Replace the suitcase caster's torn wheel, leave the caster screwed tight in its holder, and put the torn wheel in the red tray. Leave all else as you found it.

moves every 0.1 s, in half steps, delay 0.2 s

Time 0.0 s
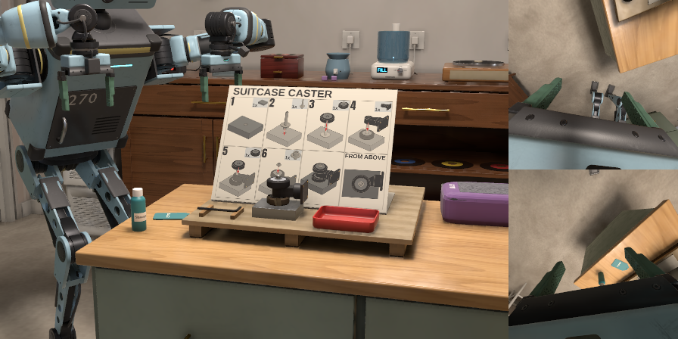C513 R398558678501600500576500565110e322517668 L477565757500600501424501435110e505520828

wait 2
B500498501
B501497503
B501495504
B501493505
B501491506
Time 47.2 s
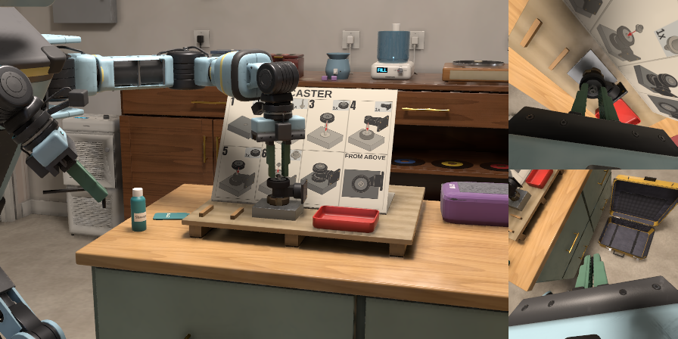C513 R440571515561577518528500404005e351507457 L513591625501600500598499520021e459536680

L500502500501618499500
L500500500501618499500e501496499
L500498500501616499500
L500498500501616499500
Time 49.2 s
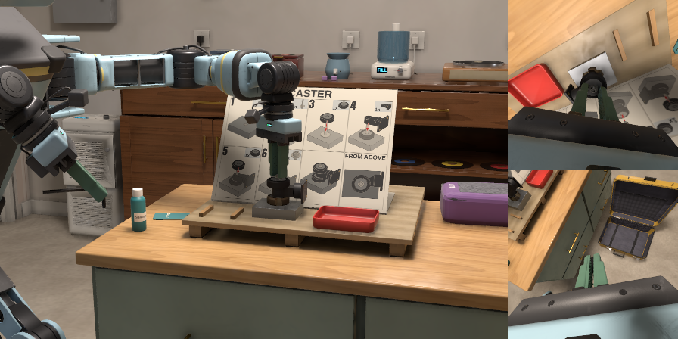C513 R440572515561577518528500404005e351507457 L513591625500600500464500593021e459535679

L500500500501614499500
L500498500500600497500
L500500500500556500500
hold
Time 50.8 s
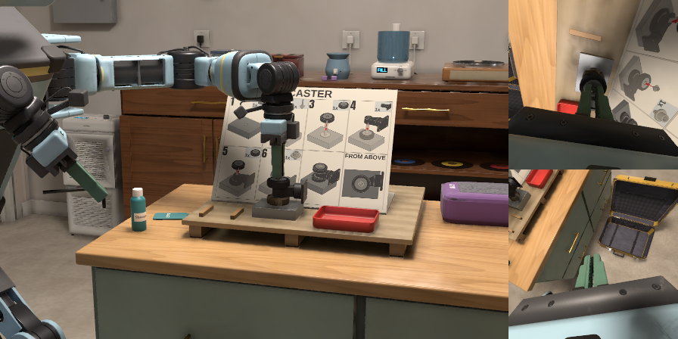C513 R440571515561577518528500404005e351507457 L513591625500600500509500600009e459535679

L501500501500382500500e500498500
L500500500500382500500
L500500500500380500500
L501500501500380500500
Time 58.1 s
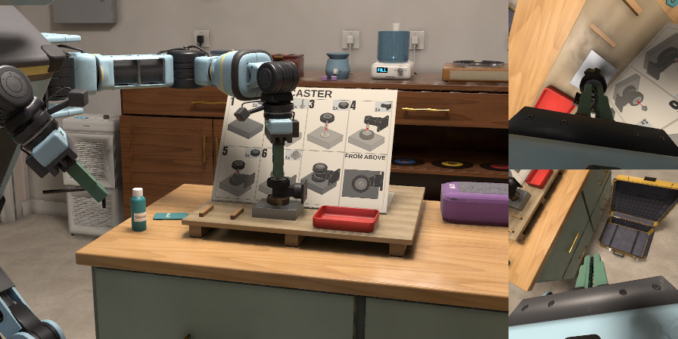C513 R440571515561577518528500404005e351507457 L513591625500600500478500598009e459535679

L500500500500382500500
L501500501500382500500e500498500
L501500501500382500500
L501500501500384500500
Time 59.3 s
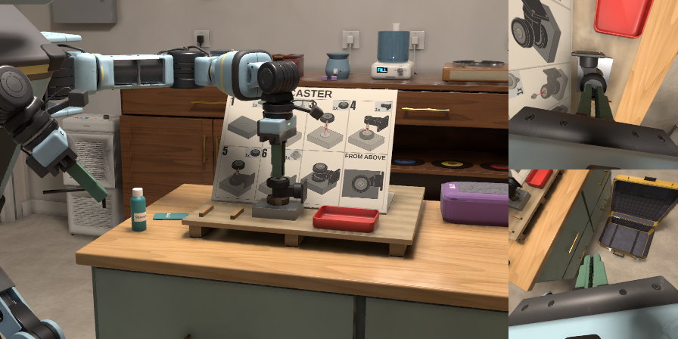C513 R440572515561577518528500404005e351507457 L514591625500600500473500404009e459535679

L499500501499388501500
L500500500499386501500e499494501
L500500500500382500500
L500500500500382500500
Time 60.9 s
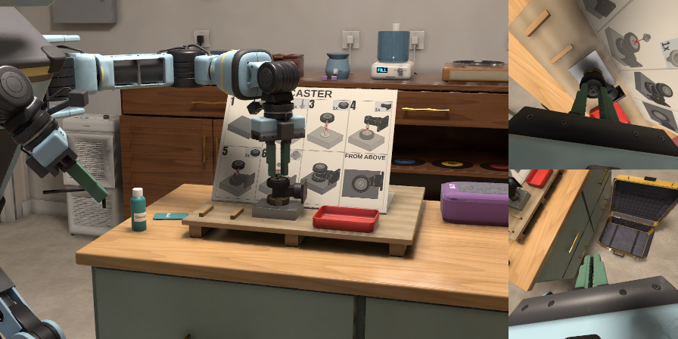C513 R440572515561577518528500404005e351507457 L513591625500600500590500544021e459535679

L500500500500544500500
L500500500500582500500
L500500500500598500500
L500500500500602497500
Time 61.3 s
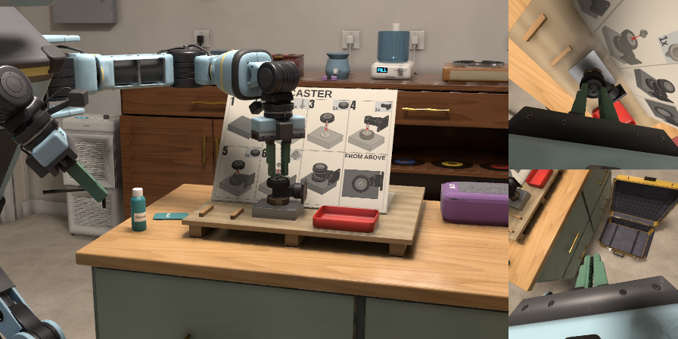C513 R440571515561577518528500404005e351507457 L513590625500600500597500522021e459535679

L500500500500604497500
L501500501500602500500e500496500
L500500500501602501500
L500500500501602499500
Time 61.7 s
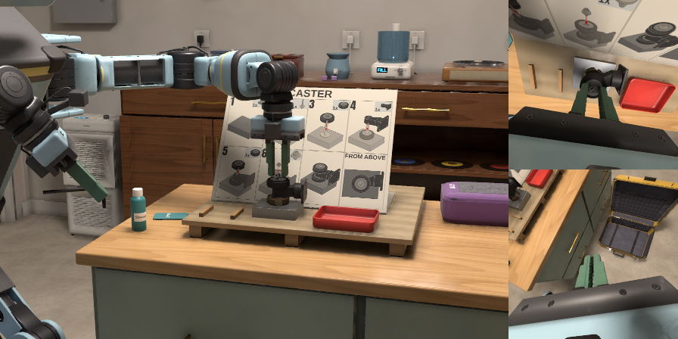C513 R440571515561577518528500404005e351507457 L513590625501600500590499457021e459536680

L500502500501604499500
L500500500500604500500
L500500500500602500500e500494500
L500500500500602500500
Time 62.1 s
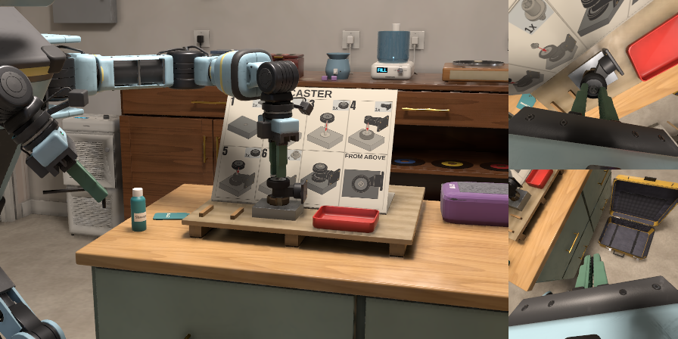C513 R440571515561577518528500404005e351507457 L513591625501600500534500406021e459536680

L500500500501604499500
L500500500501598499500
L500500500500560500500
hold
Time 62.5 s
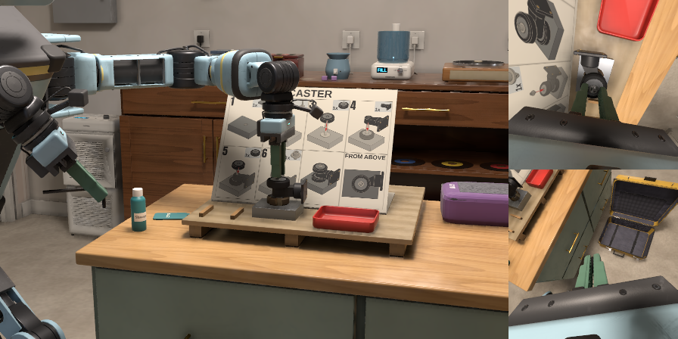C513 R440571515561577518528500404005e351507457 L513591625500600500450500413021e459535679

hold
hold
L500500500500500500480
hold
hold
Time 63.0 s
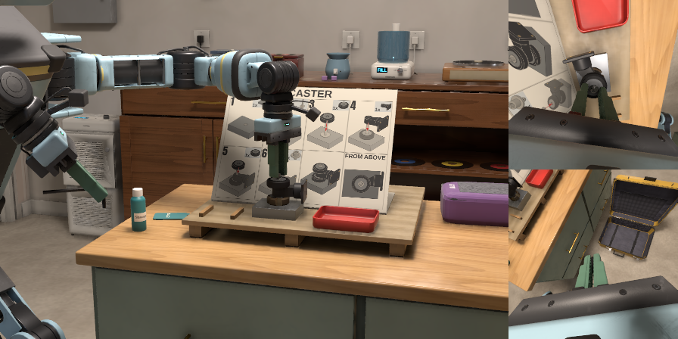C513 R440571515561577518528500404005e351507457 L513591625500600500436500423021e459536679

hold
L501500501500476500500
L501500501500436500500
L500500500500408500500e501496499
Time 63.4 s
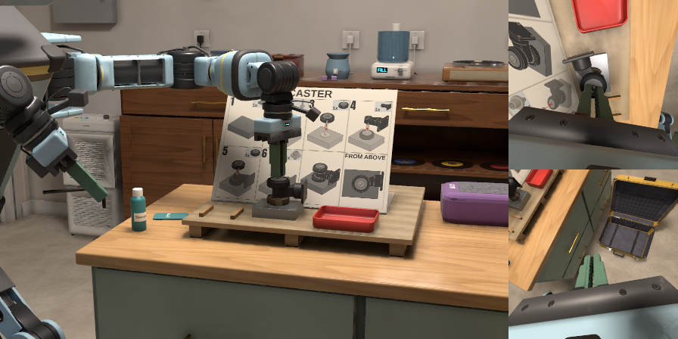C513 R440571515561577518528500404005e351507457 L513591625500600500438500422009e459536679

L500500500500398500500
L500500500500396500500
L501500501500396500500
L501500501500398500500e501496499
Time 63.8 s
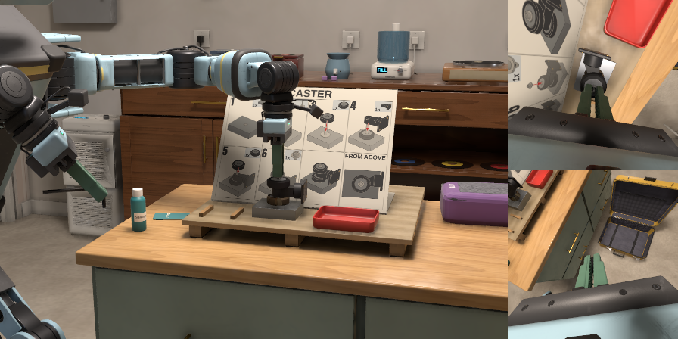C513 R440571515561577518528500404005e351507457 L513591625500600500491500400009e459535679

L501500501499398501500
L501500501500396500500
L499500501500396500500
L500500500500398500500e499498501
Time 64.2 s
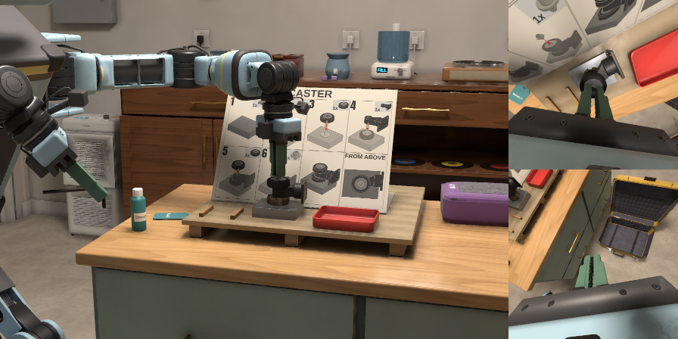C513 R440571515561577518528500404005e351507457 L513590625500600500563500422009e459535679

L500500500499396501500
L500500500500398500500
L500500500500396500500e501498499
L500500500500420500500
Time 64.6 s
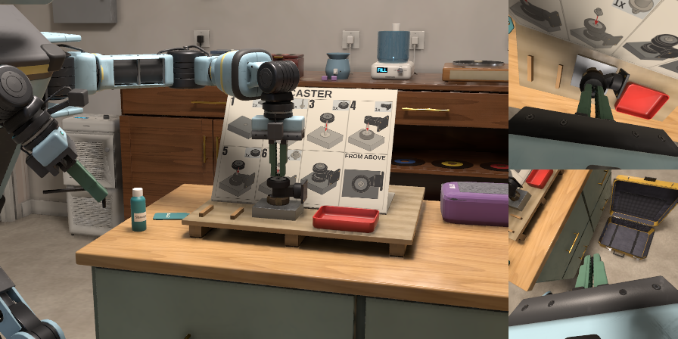C513 R440571515562577518528500404005e351507457 L513590625500600500599500489009e459535679

L500500500500462500500
hold
hold
L500500500500500500540
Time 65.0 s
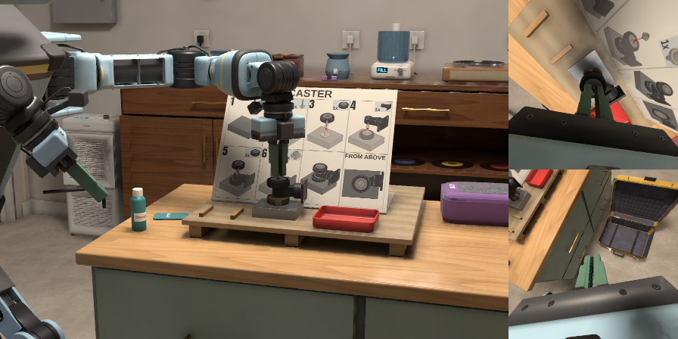C513 R440571515561577518528500404005e351507457 L513591625500600500590500543009e459535679

L500500500500500500540
L500500500500500500540
L500500500500500500540
L500500500500500500527
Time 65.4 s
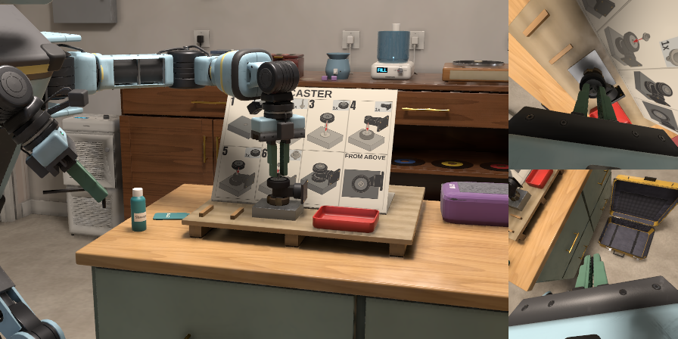C513 R440571515561577518528500404005e351507457 L513591625500600500590500543023e459535679

hold
hold
hold
hold
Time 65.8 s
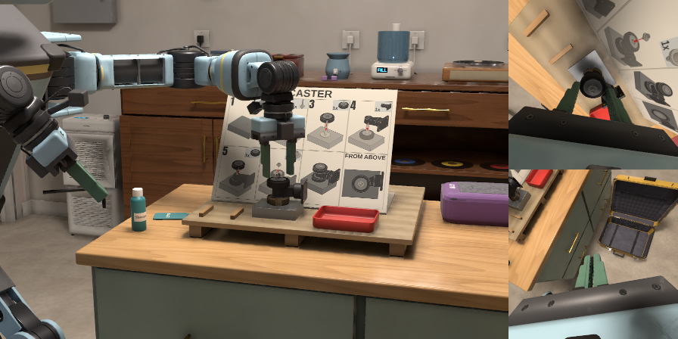C513 R440571515561577518528500404005e351507457 L513591625500600500590500543049e459535679

hold
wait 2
L500500500500504500500
L500500500500528500500
L500500500500558500500
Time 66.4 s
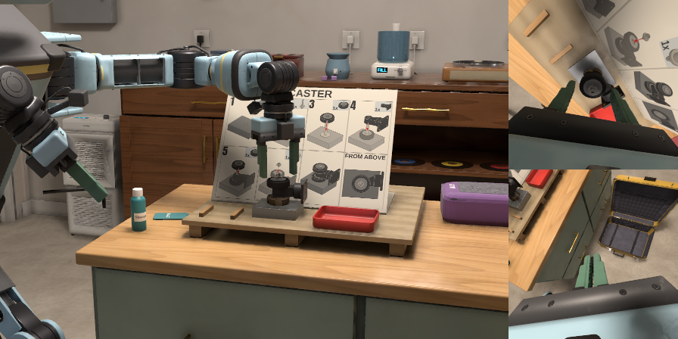C513 R440571515561577518528500404005e351507457 L513591625500600500591500542065e459535679

L500502500500580500500
L500502500500592500500e501498499
L500502500500598500500
L500500500501600499500
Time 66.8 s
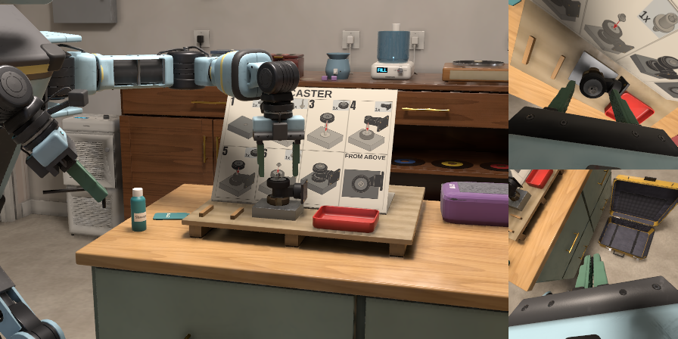C513 R440571515561577518528500404005e351507457 L513591625500600500599500488065e459535679

L500502500501600499500
L499502499500592500500e501498499
L500508500500568500500
L500514500500542500500
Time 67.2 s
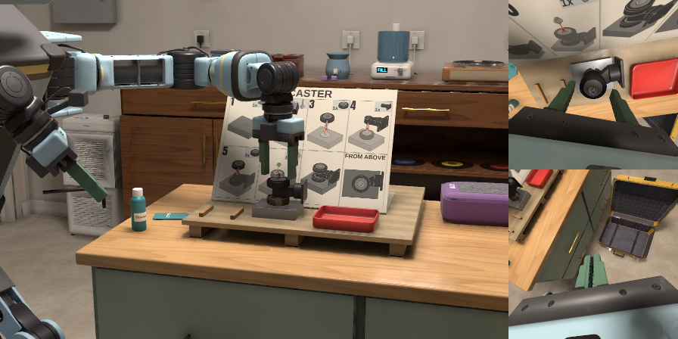C513 R440571515561577518528500404005e351507457 L513591625500600500566500425065e459536679

L499522501500518500500
L500524500
L500516500500500500500
L500506500
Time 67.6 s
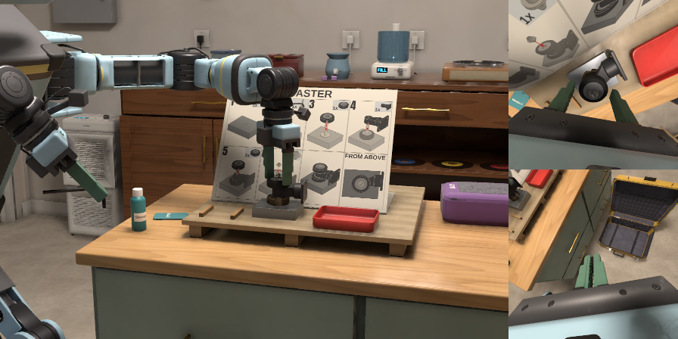C513 R440571515561577518528500404005e351507457 L513595625500600500550500414065e459536679

hold
hold
L500500500500500500477
hold
hold
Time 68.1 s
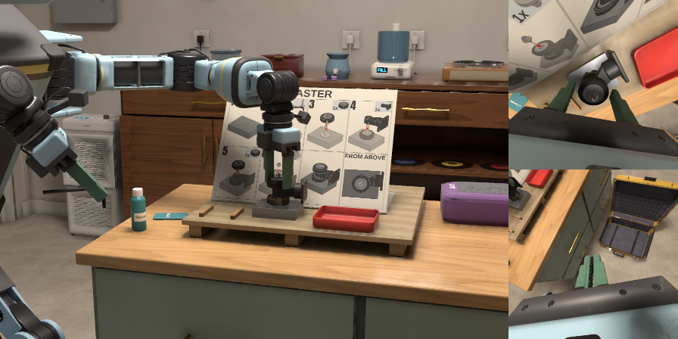C513 R440571515561577518528500404005e351507457 L513596625500600500550500414065e459537679

hold
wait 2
L500494500e501510501
L500486500
L500482500
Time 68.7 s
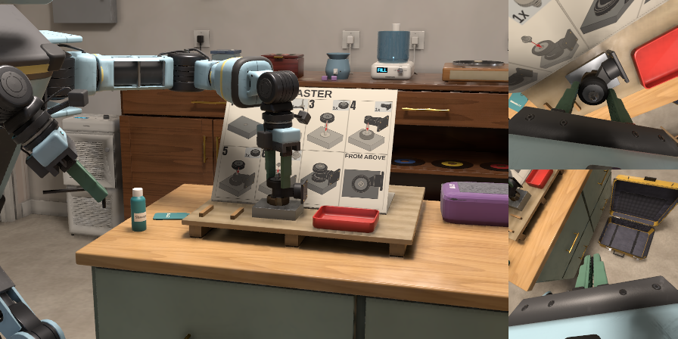C513 R440571515561577518528500404005e351507457 L513596625500600500550500414051e459537679

L501480499
L500492500
L500498500
hold
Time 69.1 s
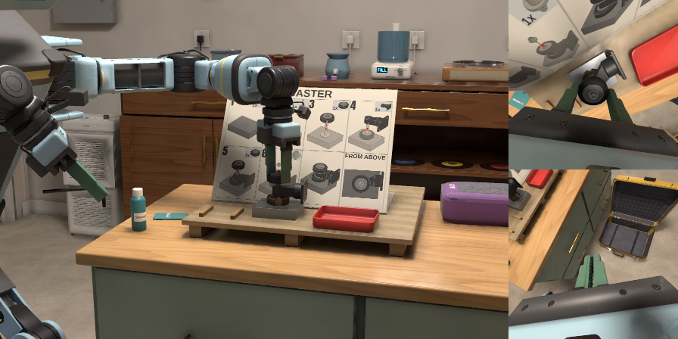C513 R440571515561577518528500404005e350508457 L513593625500600500550500414051e459538679

hold
L499484499500498500500
L497470494500494500500
L491474480500474500500
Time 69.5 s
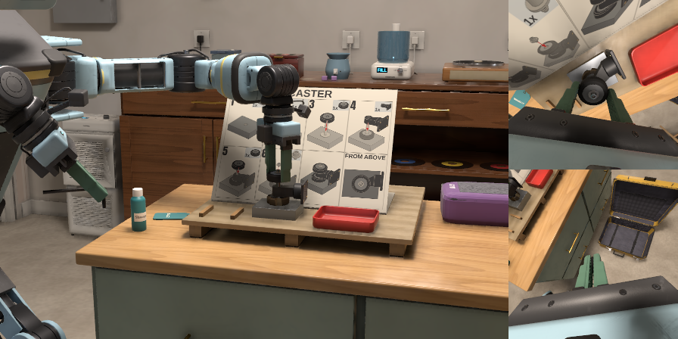C513 R440571515561577518528500404005e350508457 L513592625500600500551500414051e459538679

L484492462500450500500
L477512444500428500500
L470528434499418501500
L476550445499430501500e513508476
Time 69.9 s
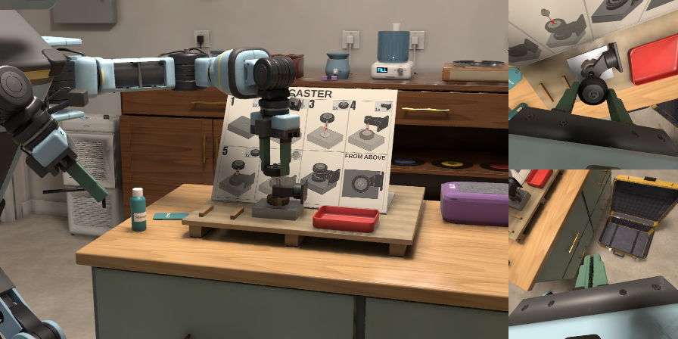C513 R440571515561577518528500404005e350508457 L510589617501600500577500436051e461537676

L484572462499452501500
L493580482499474501500
L497580494
L500560500
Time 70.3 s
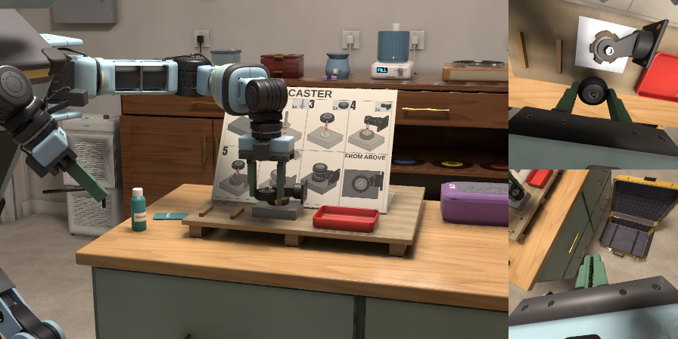C513 R440572515561577518528500404005e350508457 L506603609500600500595500470051e463541672

L499536501
L500514500
L500504500
hold
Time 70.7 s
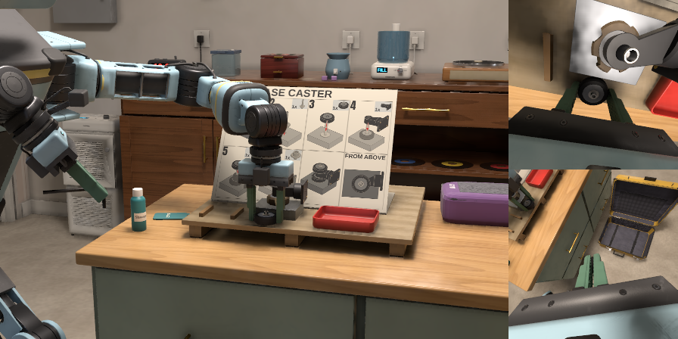C513 R440572515561577518528500404005e350508457 L506612609500600500596500471051e463544671

hold
L501502501500500500513
hold
L500500500
hold
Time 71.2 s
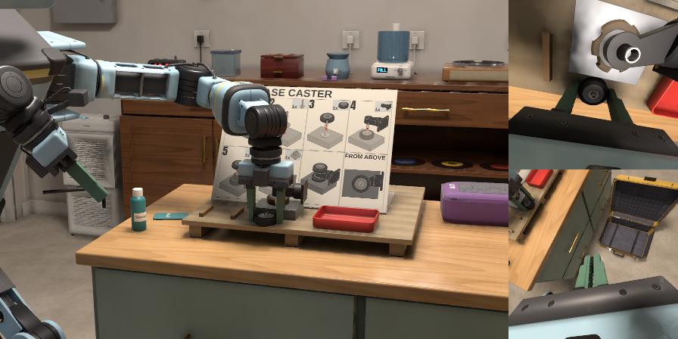C513 R440571515561577518528500404005e350508457 L506612609500600500596500471064e463544671

L500494500
L500480500
L500460500
L500436500
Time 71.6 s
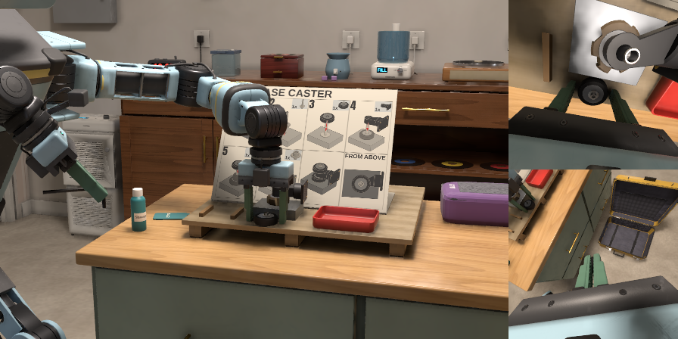C513 R440571515561577518528500404005e350508457 L506612609500600500596500470064e463544671

L500420500500502500500
L501420504500510500500
L506432514500530500500e496470510
L511452531501560499500
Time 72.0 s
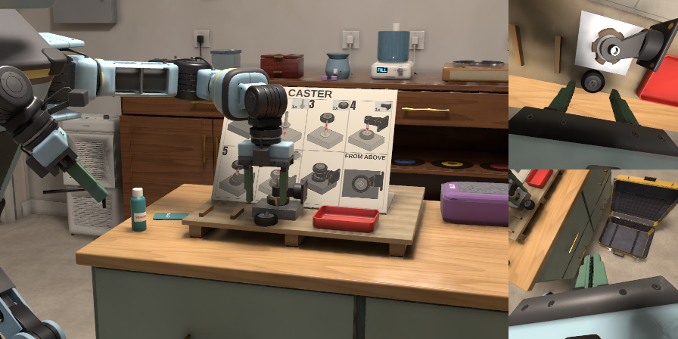C513 R440571515561577518528500404005e350508457 L506599609500600500595500470064e463541672

L517474542501584499500
L521492547500594500500
L521502547500596500500
L520510545501592499500
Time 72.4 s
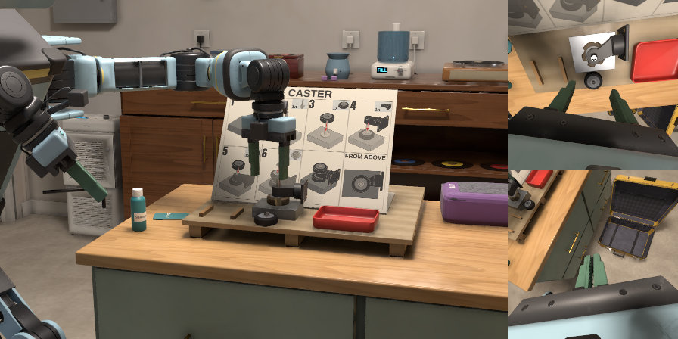C513 R440571515561577518528500404005e350507457 L509588614501600500576500434064e461536675

L517518540501580499500
L510526524501550499500
L504528510500522500500
hold
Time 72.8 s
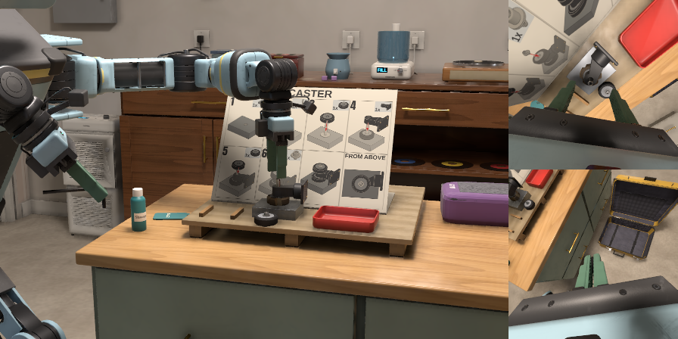C513 R440571515561577518528500404005e350507457 L513590624500600500519500402064e459538679

L500504500
hold
hold
L499514499503502503478
L499530499503504506500e507500490
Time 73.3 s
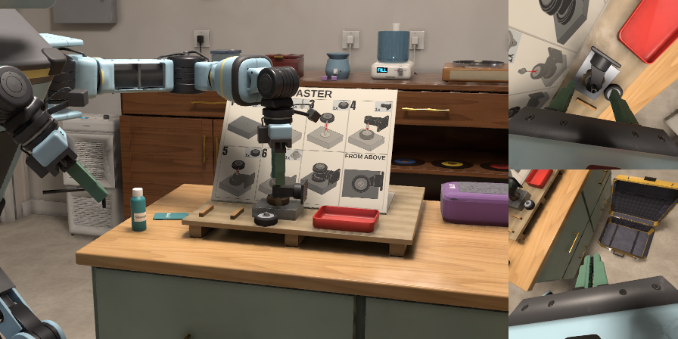C513 R440571515561577518528500404005e350507457 L513594625500600500509500400064e459539680

L500536500
L500530500
L499518499501500501500
L500506500
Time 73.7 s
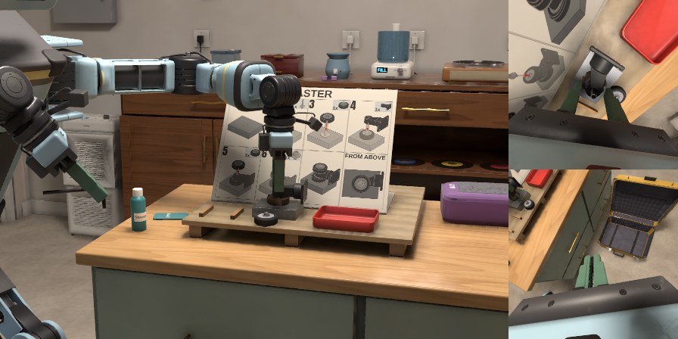C513 R440572515561577518528500404005e350508457 L513599625498600501507501400042e460539678

L500500500500500500500
hold
L500500500500500500476
hold
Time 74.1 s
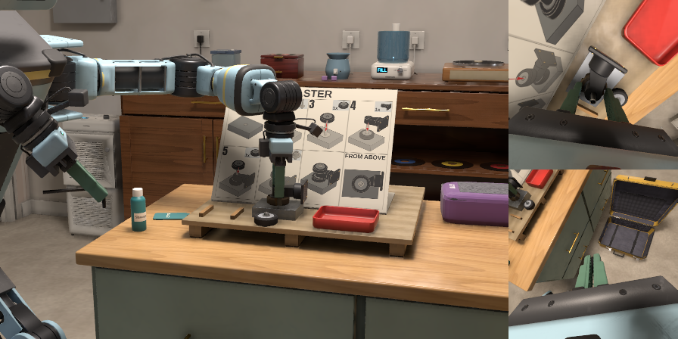C513 R440571515561577518528500404005e350508457 L513601625497600501507502400042e460540678

hold
hold
hold
hold
